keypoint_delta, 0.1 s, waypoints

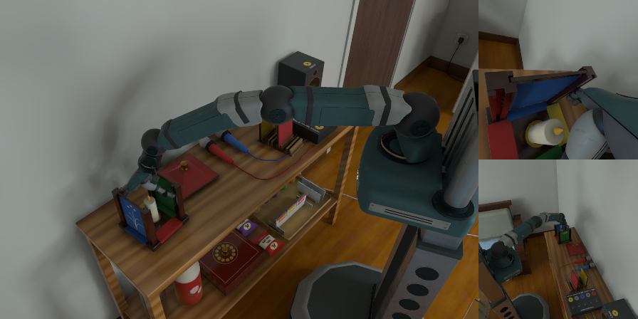R -286 948 836, 30 95 -4, -95 30 8, 96, tips 17 -36 106, 21 128 108, 4 130 108. Camera 1052, -1 68 73, 100 1 0

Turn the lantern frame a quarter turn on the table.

R499500476495500567497500513t491499499i506506495m500500500
